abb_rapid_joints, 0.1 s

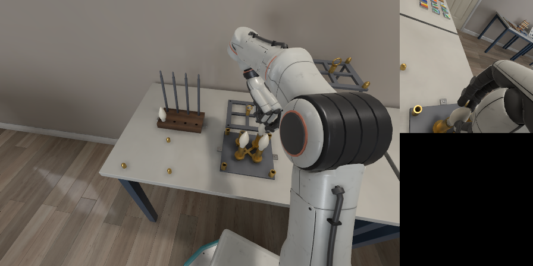R joints -32 29 75 -75 136 91, 555 184 989, 0 -3 -100, -35 -94 3, 27, tips 21 41 176, 33 90 178, 9 89 178, -15 61 79, -31 59 72. Torso joints 424. Base. Head 27 49. Camera 12 193 1487, 58 29 -76, 45 -89 0
MoveAbsJ [-31.9,28.8,74.9,-75.3,136.3,90.7], vmax, fine, tool0;
g_MoveTo 26.6;
Set_thumb [21.0,41.3,176.4];
Set_index [33.2,89.8,178.3];
Set_middle [8.8,88.7,177.5];
Set_ring [-14.7,61.2,79.3];
Set_little [-31.2,59.3,71.9];
Set_torso [424.4];
Set_base [0.0,0.0,0.0];
Set_head [26.6,49.3];

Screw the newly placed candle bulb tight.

MoveAbsJ [-33.6,21.7,84.2,-69.7,119.7,88.2], vmax, fine, tool0;
g_MoveTo 28.4;
Set_thumb [21.0,41.3,176.3];
Set_index [33.2,91.8,178.3];
Set_middle [8.8,90.7,177.5];
Set_ring [-14.7,60.2,81.3];
Set_little [-31.2,58.3,73.9];
